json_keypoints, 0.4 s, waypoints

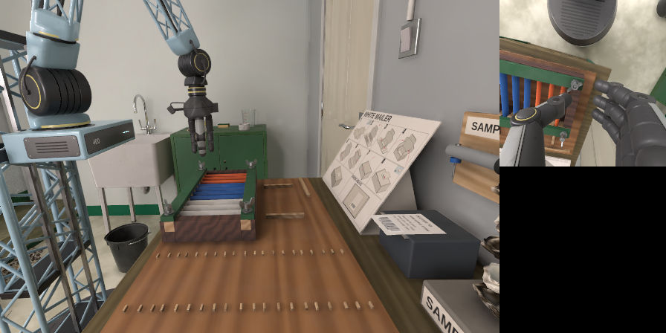R 459 83 148, 0 0 -100, -12 99 0, 37, tips 0 -32 176, 30 29 178, 0 29 178, -30 29 178. Camera 595 -820 322, 3 96 -27, 100 -4 -5
{"arm": {"points": [459.1, 82.5, 268.3, 462.5, 54.1, 148.3, 455.8, 111.1, 148.3], "thumb": [0.0, -31.6, 175.7], "index": [30.3, 28.9, 178.0], "middle": [0.0, 29.2, 178.1], "ring": [-30.3, 28.8, 178.0]}}

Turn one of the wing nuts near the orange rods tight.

{"arm": {"points": [459.7, 85.3, 265.7, 465.2, 57.1, 145.7, 454.1, 113.5, 145.7], "thumb": [0.0, -31.3, 175.8], "index": [30.3, 28.4, 178.2], "middle": [0.0, 29.4, 178.0], "ring": [-30.3, 29.2, 177.8]}}
